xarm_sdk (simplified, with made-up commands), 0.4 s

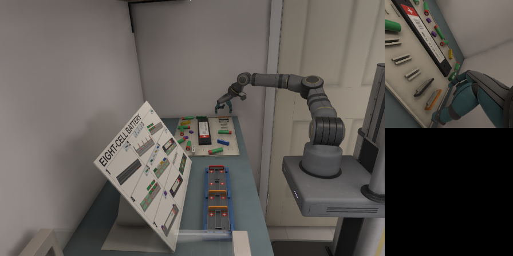R 418 -429 910, 0 -24 -97, 100 1 0, 43, tips 12 2 105, 13 77 105, 5 37 62. Base. Camera 461 853 1389, 9 -91 -41, -100 -8 -6
arm.set_servo_cartesian([417.9, -428.6, 910.4, 179.9, 14.0, 90.3])
arm.set_gripper_position(449)
arm.move_thumb(12.4, 1.7, 104.6)
arm.move_index(12.8, 76.9, 105.4)
arm.move_middle(5.2, 36.9, 62.0)
base.move(0.0, 0.0, 0.0)

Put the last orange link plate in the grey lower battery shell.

arm.set_servo_cartesian([418.1, -427.6, 905.3, 179.9, 14.0, 90.3])
arm.set_gripper_position(450)
arm.move_thumb(12.5, 1.1, 104.5)
arm.move_index(12.9, 77.1, 105.4)
arm.move_middle(5.2, 36.6, 61.9)
